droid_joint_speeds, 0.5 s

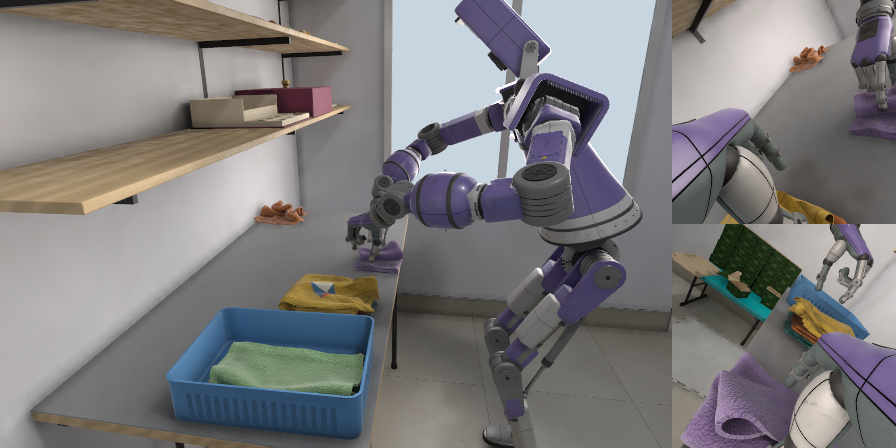R joints 92 30 -105 80 130 -30 -74, 474 11 43, 1 21 -98, 3 98 21, 47, tips 15 5 124, 15 89 126, 7 44 74, -10 40 66. L joints 46 71 -38 107 84 -35 -20, 489 271 144, 16 -13 -98, -76 62 -21, 31, tips 15 -15 124, 15 -79 125, 7 -43 74, -10 -40 66. Torso joints 453. Base. Camera 320 1302 569, 21 -92 -32, -98 -21 -3

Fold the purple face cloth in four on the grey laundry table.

[0.01, -0.10, -0.01, -0.04, -0.04, 0.04, 0.09, 0.51, 0.000, 0.000, 0.000, 0.000, 0.000, 0.000, 0.000, 0.000, 0.000, 0.000, 0.000, 0.000, 0.00, 0.00, 0.00, 0.00, 0.00, 0.00, 0.00, 0.67, 0.000, 0.000, 0.000, 0.000, 0.000, 0.000, 0.000, 0.000, 0.000, 0.000, 0.000, 0.000, 0.000, 0.000, 0.000, 0.000]
